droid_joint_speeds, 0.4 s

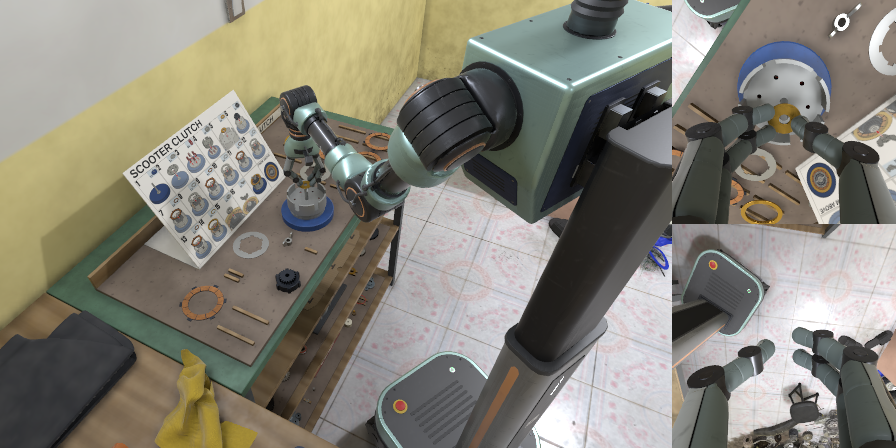R joints -21 20 136 20 -112 66, 286 -277 158, 1 0 -100, 64 -77 1, 16, tips 0 -17 146, 12 16 147, -12 16 147. L joints 28 -6 75 -5 -104 -109, 562 190 135, -1 -1 -100, 35 94 -1, 14, tips 0 15 145, 12 -17 146, -12 -15 147. Torso joints 891. Base. Camera -291 648 940, 59 -38 -71, -55 -83 -1

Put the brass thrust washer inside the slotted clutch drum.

[0.00, 0.00, 0.00, 0.00, 0.00, 0.00, 0.88, 0.000, 0.000, 0.000, 0.000, 0.000, 0.000, 0.000, 0.000, 0.000, -0.03, 0.02, -0.25, 0.02, 0.28, 0.02, 1.00, 0.000, 0.000, 0.000, 0.000, 0.000, 0.000, 0.000, 0.000, 0.000, 0.000, 0.000, 0.000, 0.000]
